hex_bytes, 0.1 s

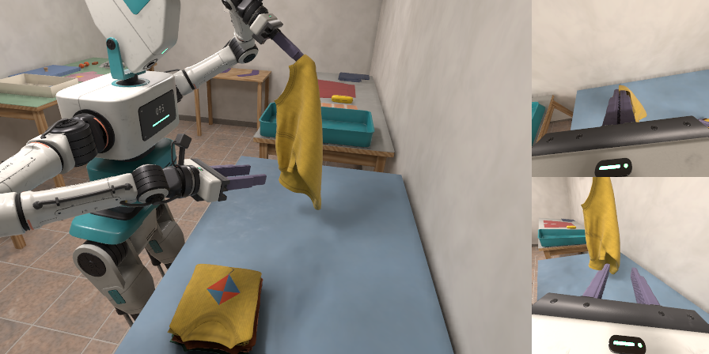R -20 396 723, 74 24 62, 64 0 -77, 50. L 114 178 978, 76 61 -21, -25 -3 -97, 2. Base. Camera 691, 1 49 87, 100 -3 0

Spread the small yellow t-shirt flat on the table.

7F57C58758067A88019BE80E7A98038648057C1FF0800800800
